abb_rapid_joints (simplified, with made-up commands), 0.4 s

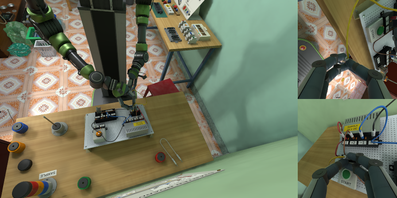R joints -45 -13 88 90 -33 24, 380 152 101, 65 56 -51, 50 -83 -26, 0, tips 0 -6 145, 12 8 145, -12 -1 143. L joints -1 -48 94 141 -41 21, 228 144 35, 62 -22 -75, 64 -41 65, 0, tips 0 4 143, 12 -11 147, -12 -2 143. Torso joints 738. Base. Camera 733 119 801, -49 16 -86, 9 99 13
T_ROB_R: MoveAbsJ [-45.0,-13.5,87.8,89.5,-33.5,24.5], v10, fine, tool0;
T_ROB_R: g_MoveTo 0.0;
T_ROB_R: Set_thumb [0.0,-6.5,144.8];
T_ROB_R: Set_index [11.5,7.9,144.9];
T_ROB_R: Set_middle [-11.5,-1.2,142.9];
T_ROB_L: MoveAbsJ [-0.7,-48.2,93.9,140.6,-41.4,20.7], v10, fine, tool0;
T_ROB_L: g_MoveTo 0.0;
T_ROB_L: Set_thumb [0.0,4.2,143.0];
T_ROB_L: Set_index [11.5,-11.0,147.1];
T_ROB_L: Set_middle [-11.5,-1.8,143.2];
Set_torso [738.1];
Set_base [0.0,0.0,0.0];

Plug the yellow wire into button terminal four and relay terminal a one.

T_ROB_R: MoveAbsJ [-44.4,-12.5,85.7,90.8,-33.9,22.8], v30, fine, tool0;
T_ROB_R: g_MoveTo 0.5;
T_ROB_R: Set_thumb [0.0,22.4,125.2];
T_ROB_R: Set_index [11.5,-15.9,133.7];
T_ROB_R: Set_middle [-11.5,-16.3,133.3];
T_ROB_L: MoveAbsJ [-0.9,-48.1,94.0,140.7,-41.2,20.6], v10, fine, tool0;
T_ROB_L: g_MoveTo 0.4;
T_ROB_L: Set_thumb [0.0,-9.5,135.6];
T_ROB_L: Set_index [11.5,5.2,140.4];
T_ROB_L: Set_middle [-11.5,3.5,140.0];
Set_base [0.1,0.0,0.0];
